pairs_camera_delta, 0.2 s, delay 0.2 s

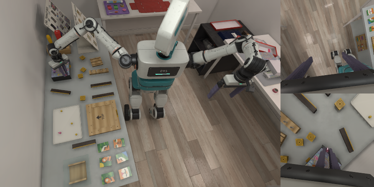R -601 -156 1227, -10 53 84, -64 62 -46, 14. L 455 11 865, -10 51 85, -99 4 -14, 128. Base. Camera 1121, 10 -51 -85

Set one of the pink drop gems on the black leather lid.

R: position x=-17 y=-60 z=+35 rotation rx=+2.1 ry=-5.6 rz=-8.9 grip=-2 | L: position x=+0 y=+0 z=+0 rotation rx=+0.0 ry=+0.1 rz=+0.0 | base forward=+0 left=+0 turn_left=+0.0
